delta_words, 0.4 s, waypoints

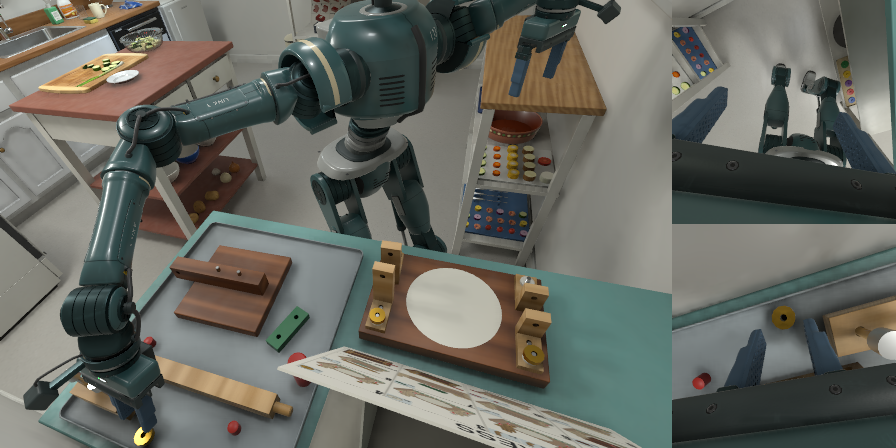R -367 553 162, -10 94 -33, -92 3 38, 40. L 381 327 711, 0 100 0, -81 0 -59, 110. Base. Camera 613, -7 70 71, 100 10 0

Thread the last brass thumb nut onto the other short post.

R left 4 down 39 near 15 cw 1 tipleft 1 L right 0 B500500500
